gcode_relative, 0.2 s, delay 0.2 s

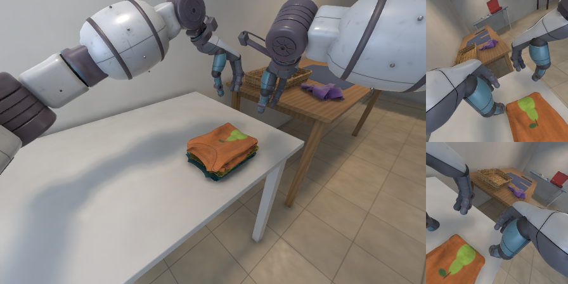R 838 -103 990, 8 15 -99, 89 -46 0, 48, tips 21 24 153, 30 92 155, 6 93 155. L 884 23 1019, -9 -11 -99, -74 68 -1, 47, tips 21 -24 153, 30 -92 155, 5 -92 155. Base. Head 6 36. Camera 266 9 1240, 80 9 -59, 11 -99 0

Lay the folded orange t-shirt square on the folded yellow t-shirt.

T1 G91 G1 X-7.1 Y-7.1 Z10.8 A-0.7 B0.7 C1.7 S57.1
T1 M100 (thumb) -0.1 -1.5 0.0
T1 M100 (index) 0.0 1.6 0.0
T1 M100 (middle) 0.0 1.6 0.0
T2 G91 G1 X-12.7 Y28.2 Z8.4 A0.8 B-0.7 C2.8 S55.4
T2 M100 (thumb) -0.1 1.4 0.0
T2 M100 (index) 0.0 -1.4 0.0
T2 M100 (middle) 0.0 -1.0 -0.5
